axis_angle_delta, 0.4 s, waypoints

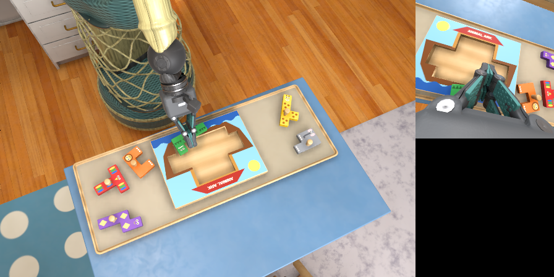R 706 -277 923, 53 -19 -83, -35 -94 0, 0. Camera 960 -483 1694, -26 29 -92, 68 73 4

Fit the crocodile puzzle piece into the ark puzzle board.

position: -0.9 0.3 1.3; rotation: -0.03 0.16 0.99 5.1; gripper: 4.0
